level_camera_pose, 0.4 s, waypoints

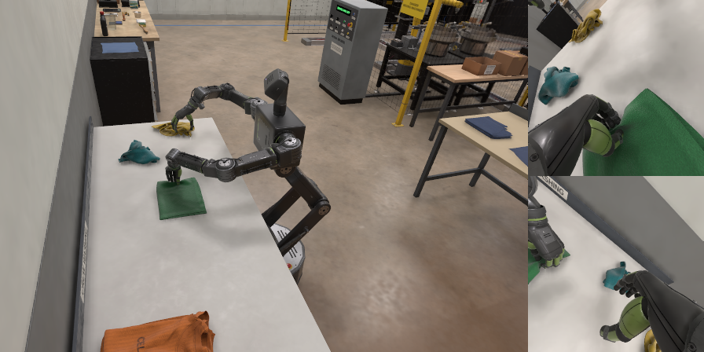R -372 977 1779, 0 100 -1, -94 0 -34, 70, tips 15 4 124, 21 89 125, 4 89 126, -13 90 122, -28 91 108. L -367 1164 1527, 4 99 -16, 30 -16 -94, 9, tips 16 -39 120, 21 -63 124, 4 -65 123, -12 -64 122, -27 -66 109. Base. Camera 2001, 5 58 81, 100 -8 0
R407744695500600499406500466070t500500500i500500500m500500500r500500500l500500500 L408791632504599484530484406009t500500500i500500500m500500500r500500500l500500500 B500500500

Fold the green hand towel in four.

Rt500499500i500499500m500499500l500499500 L409792630506598482531481407000t501489497i500509498m500503500r500502500l500503500
